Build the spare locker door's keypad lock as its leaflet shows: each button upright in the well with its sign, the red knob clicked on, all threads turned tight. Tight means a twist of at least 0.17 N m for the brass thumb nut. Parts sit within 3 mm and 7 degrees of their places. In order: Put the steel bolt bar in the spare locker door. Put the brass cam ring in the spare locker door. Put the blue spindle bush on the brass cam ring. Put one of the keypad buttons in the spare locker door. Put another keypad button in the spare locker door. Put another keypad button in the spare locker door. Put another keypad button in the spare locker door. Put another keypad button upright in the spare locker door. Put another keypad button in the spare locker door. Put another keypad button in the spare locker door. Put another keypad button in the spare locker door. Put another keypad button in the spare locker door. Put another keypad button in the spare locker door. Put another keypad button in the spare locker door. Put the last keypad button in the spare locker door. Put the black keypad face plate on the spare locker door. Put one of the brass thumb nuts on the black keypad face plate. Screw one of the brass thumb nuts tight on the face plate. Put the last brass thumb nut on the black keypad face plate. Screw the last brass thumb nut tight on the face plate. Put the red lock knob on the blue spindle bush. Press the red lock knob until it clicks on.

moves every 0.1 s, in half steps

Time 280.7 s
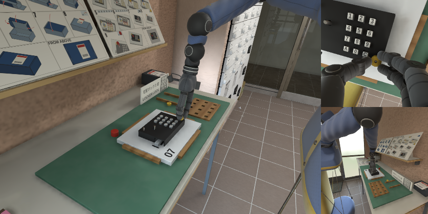C529 R527614445490599488541515590011t500483675i515515677m485518677e613488518

R499498496490592489500e506512501
R499498496492592490500
R499498498490592489500i500499500m500496499
R500498498490594489500t500501500e506512501
R501498496491596487500
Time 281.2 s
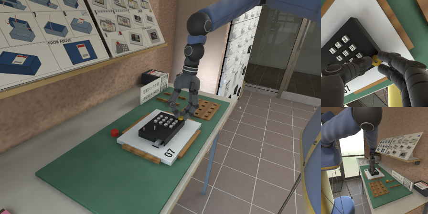C529 R527614446489599489596513524010t500484675i515515677m485518677e614490518

R499500496491596487500e503510503
R499500496490596489500i500498500
R501500496490596489500i500497499e511512505
R501500496488596489500
R499500496488594489500m500499500e508512502
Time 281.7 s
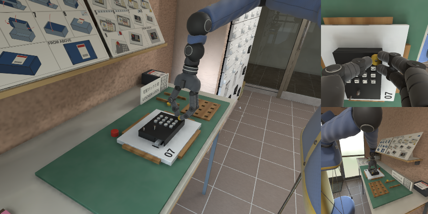C529 R527614446489599489578501437009t500484675i515515677m485515677e615493519

R501500496490592489500
R501500496490592489500e510510502
R501500496490592489500
R501500496490592489500t500503499i500499500
R501502494488592489500e508512502
